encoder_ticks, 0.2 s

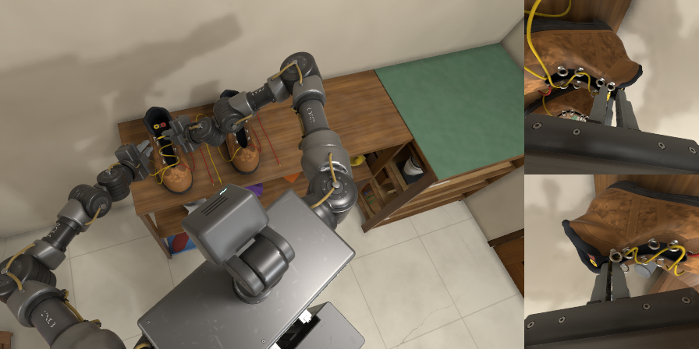R joints 84 42 -116 112 -12 -42 37, 613 -175 178, 71 33 -62, -68 8 -73, 4. L joints 65 17 -90 88 -14 -20 13, 615 -99 182, 47 -76 -46, 64 -7 77, 14. Torso joints 839. Base. Camera 22 92 1196, 24 -36 -90, -69 -72 10
3009,2528,730,3317,1907,1575,2471,4,2790,2237,1027,3044,1891,1825,2200,14,839,0,0,2048

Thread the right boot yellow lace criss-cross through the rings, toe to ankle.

3014,2520,726,3308,1893,1579,2477,0,2778,2239,1028,3047,1913,1816,2192,14,840,0,0,2048
